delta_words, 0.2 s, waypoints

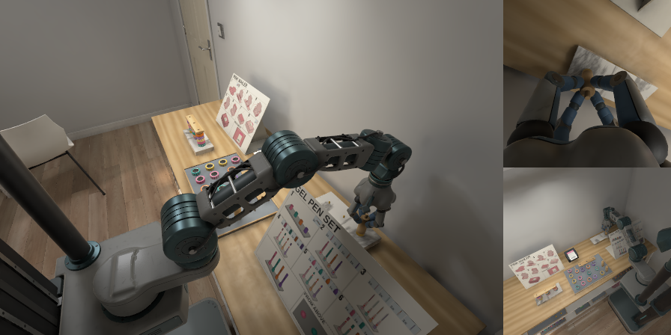R 329 649 513, 1 100 0, -14 0 99, 21, tips 0 -21 157, 21 0 158, 0 19 157, -19 0 157. Base. Camera 757, -3 64 77, 100 5 0

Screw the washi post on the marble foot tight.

R left 1 up 1 away 1 cw 31 close 15t500518491i473500485m500474485r524500486 B500500500
